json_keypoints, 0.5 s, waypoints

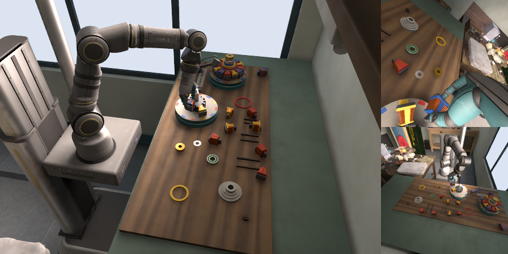R 397 135 126, 11 20 -97, -34 -91 -23, 17, tips 13 19 105, 12 58 105, 5 38 53. Base. Camera 542 -640 765, -13 71 -69, 98 18 0
{"arm": {"points": [384.7, 110.8, 243.0, 403.6, 151.9, 130.4, 391.3, 118.2, 122.0], "thumb": [12.7, 18.5, 104.5], "index": [12.3, 58.4, 105.1], "middle": [5.4, 37.5, 52.5]}, "base": [0.0, 0.0, 0.000]}

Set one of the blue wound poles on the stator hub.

{"arm": {"points": [365.0, 132.7, 228.3, 385.7, 168.4, 115.0, 375.1, 150.1, 109.5], "thumb": [13.8, 35.1, 100.4], "index": [14.8, 42.7, 101.2], "middle": [5.4, 37.5, 52.4]}, "base": [-0.1, -0.3, -0.001]}
